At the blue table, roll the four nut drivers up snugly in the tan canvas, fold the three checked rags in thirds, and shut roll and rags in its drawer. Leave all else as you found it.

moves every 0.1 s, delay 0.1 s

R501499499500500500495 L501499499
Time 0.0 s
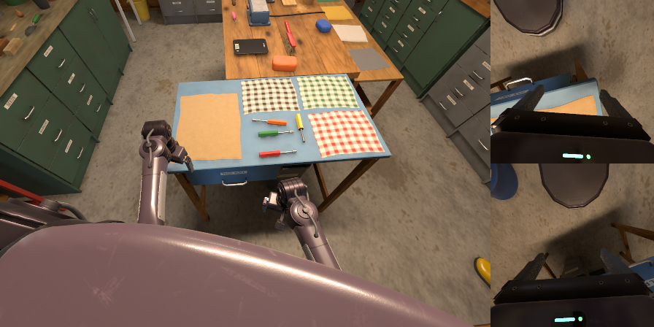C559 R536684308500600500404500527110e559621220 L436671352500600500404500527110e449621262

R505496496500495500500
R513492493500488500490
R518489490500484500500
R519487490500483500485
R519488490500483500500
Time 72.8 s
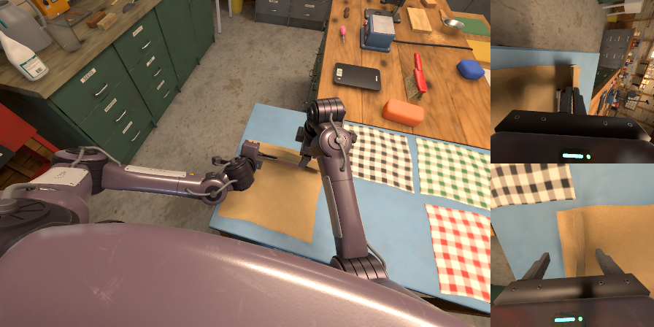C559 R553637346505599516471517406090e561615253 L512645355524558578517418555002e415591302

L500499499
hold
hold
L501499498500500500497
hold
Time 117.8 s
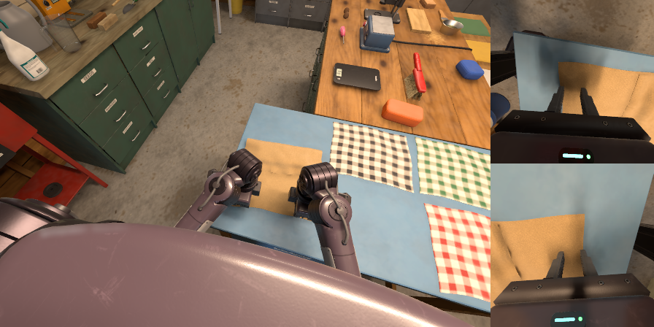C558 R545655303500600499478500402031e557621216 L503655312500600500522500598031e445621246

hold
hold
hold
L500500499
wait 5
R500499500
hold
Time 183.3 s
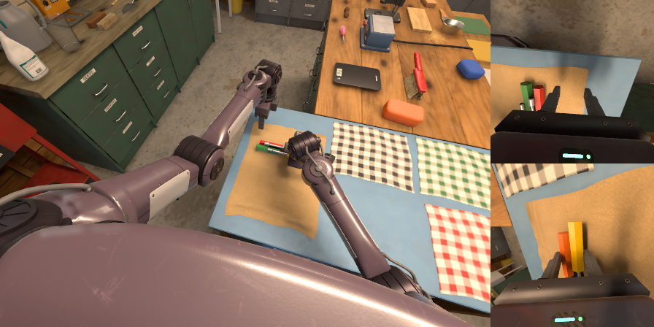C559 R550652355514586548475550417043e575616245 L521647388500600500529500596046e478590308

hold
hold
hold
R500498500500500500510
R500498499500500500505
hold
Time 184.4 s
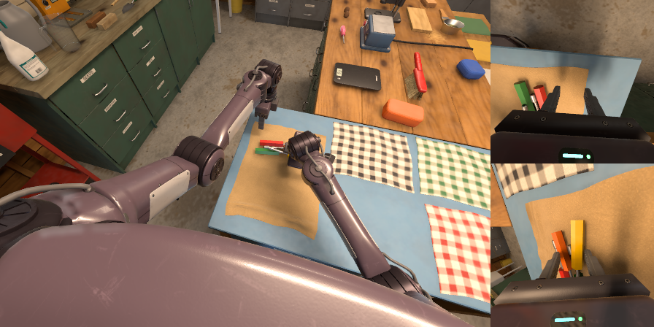C559 R550652355515587548475550417048e575616245 L521647388500600500529500596046e478590308

R499500497497500501507
R499500496496500501500
R499499497496500501503
R499500497496500501500
R499500497496500501503
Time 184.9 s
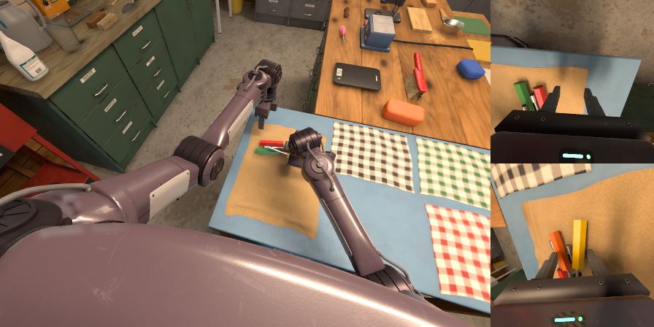C559 R549652354513590542474544414058e571617246 L521647388500600500529500596046e478590308

R499500497496500501500
R499499497496500501503
R499499497496500501500
R500499497496500501500
R499499498496500501500
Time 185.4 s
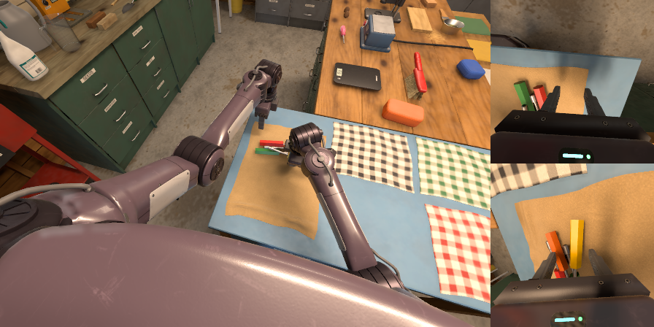C559 R549652353511593535473537411064e567617247 L521647388500600500529500596046e478590308

R499499498497500501500
hold
hold
hold
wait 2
R500496499499500500503
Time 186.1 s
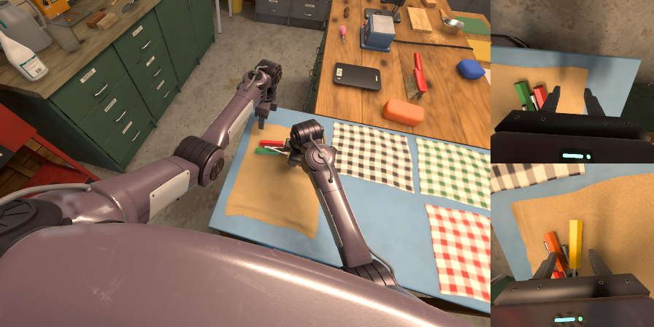C559 R549652352510595531473533409064e565617248 L521647388500600500529500596046e478590308

R500492498497500501504
R499490499496500501500
R500490499496500501500
R503488501495500502500
R506486504493500502494
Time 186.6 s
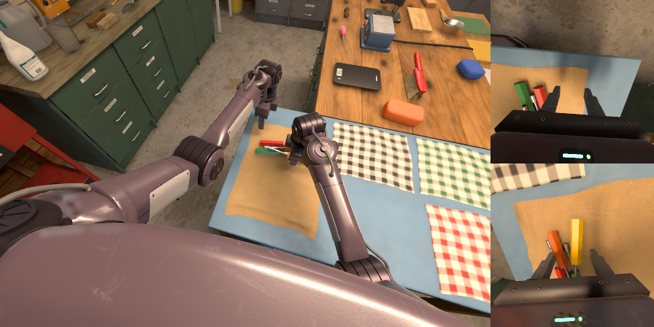C559 R549648352508596526473527408068e562616251 L521647388500600500529500596046e478590308

R508485507492500502500
R510486509491500502490
R514490511492500502500
R519495514494500502494
R522501516495500502500
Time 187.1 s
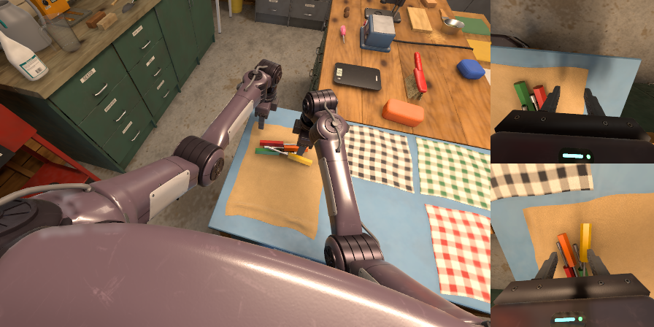C559 R554642357504599511472512405058e558610263 L521647388500600500529500596046e478590308

R524505518496500501496
R525507518497500500500
R525507518498501501497
R525506518497501501500
R523505517497500500500
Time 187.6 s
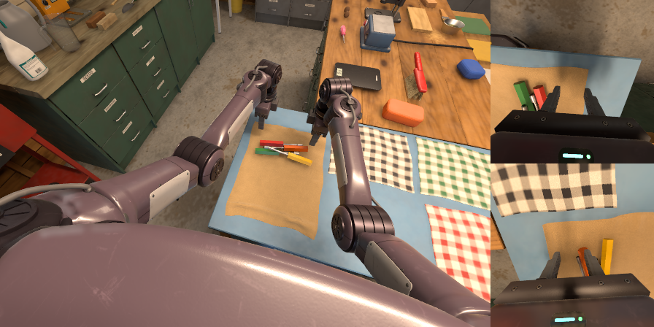C559 R568645367501600503471503404047e562600275 L521647388500600500529500596046e478590307

R513503509
R503500501
hold
hold
hold
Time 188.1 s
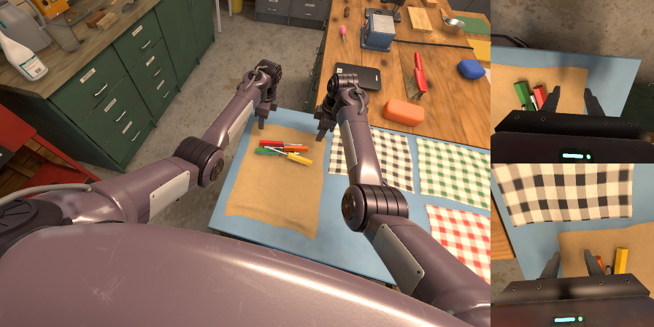C559 R574646372501600500471500404047e565592281 L521647388500600500529500596046e478590307

hold
R499505500500500501497 L502504500500499500497
R497511501500500501496 L504509500
R496512501 L504511498
R496511501 L503511498500500500500
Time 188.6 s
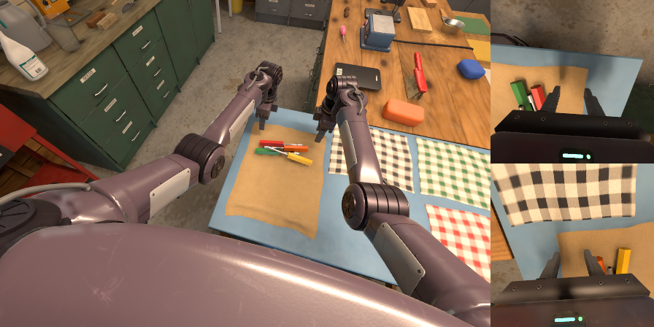C559 R573649373500600500471500404047e565591282 L522649389500600500528500596046e478588308

R497510500 L501509498
R498508499 L499507498
R499506498500500501500 L499506497
R499505498 L499505497500500500500
R500503498 L499503497
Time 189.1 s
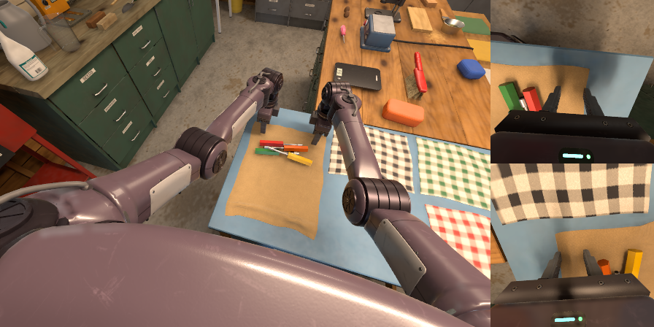C559 R572655374499600500471499404043e565589283 L523655389500600500528500596043e480585310

hold
R500498497
hold
hold
hold
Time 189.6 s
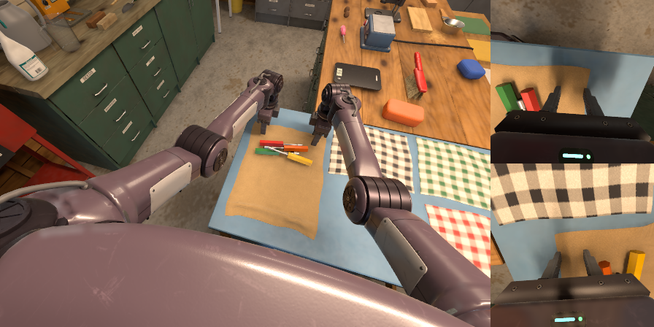C559 R572656374499600500471499404043e565589284 L524656389500600500528500596043e480584310

R499498497
R499498496
hold
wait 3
R499500498 L498500497
R499502498 L498502497
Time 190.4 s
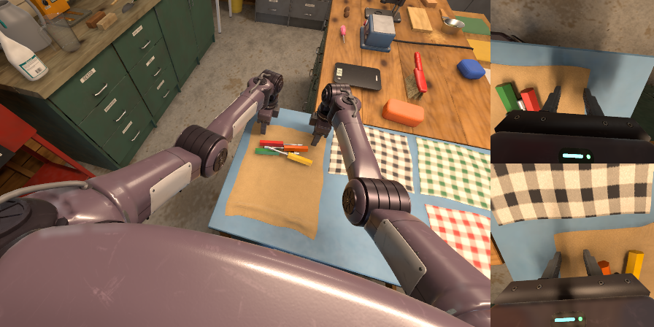C559 R572656374499600500471499404043e565590283 L524656389500600500528500596043e480584310

R500503497 L498503497
R500503497
L498503496499500500497
hold
hold
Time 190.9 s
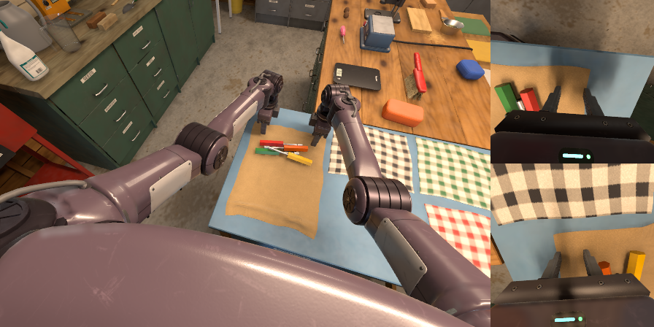C559 R572657374499600500471500404043e565589284 L524656390500600500528500596043e480583312

R500503497500500500494 L498503496500500501504
L498503496
hold
R500503497499500500500 L498503496499500500500
hold
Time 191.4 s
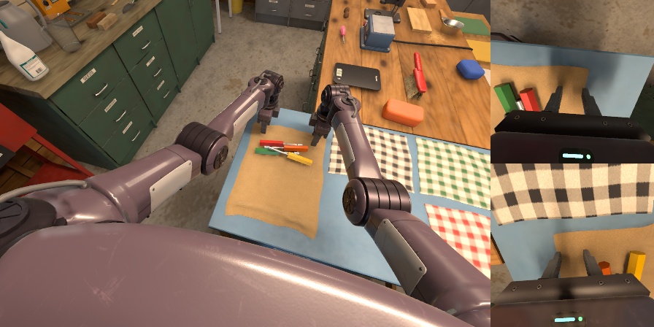C559 R572657374499600501471501404042e565590284 L524656390499600501528500596037e481583312

hold
R499502497499500500495 L498503495499500500495
hold
R499503496500500500496 L497503495499500500490
R499503495 L497503494
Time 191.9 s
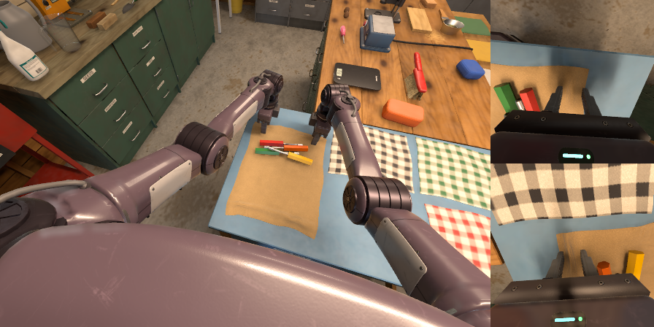C559 R572657374500600500471500404032e565589284 L524656390500600500528500596037e480583312

R499503494499500501495 L497503492499500501490
R499503493 L497503492
R498503493499500500495 L497503493499500500496
L497503493
R499503494499500500495 L497503493499500500495
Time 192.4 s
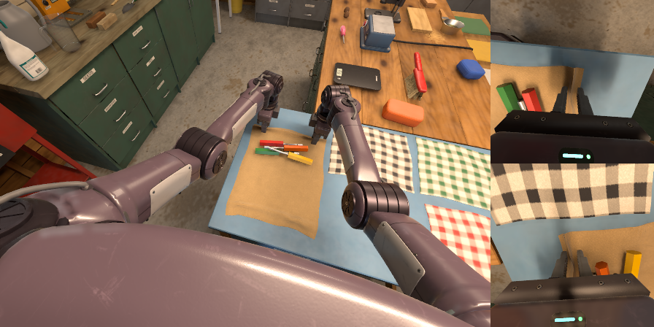C559 R572657373500600500471500404019e564591282 L523656388500600500529500596018e480586310

R499503493 L497503493
R499504493500500500496 L497503493499500501496
R499504494 L497503493
R499504494499500501497 L497503494500500500497
R499504493 L497503494
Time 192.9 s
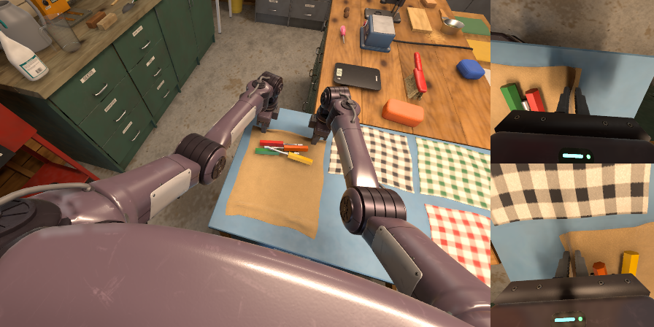C559 R572657372500600501471501404010e564594281 L523656387500600500528500596010e479589308

R498504493499500500495 L497504494499500500495
L498504494
R499504494 L498504494
R499504494 L498504494
R499504494 L497504493
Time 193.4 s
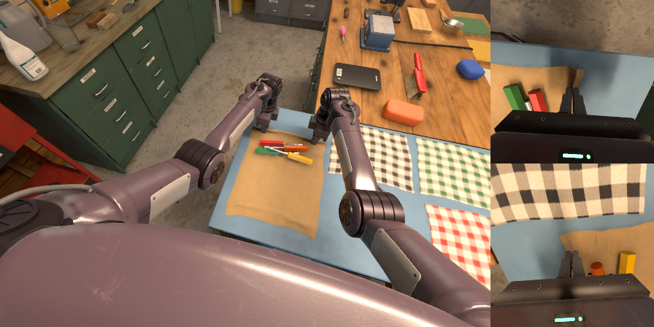C559 R571657371500600501471501404002e564595279 L523656386500600501528499596002e478591307

R499504494
L498503495
R499503495
hold
hold
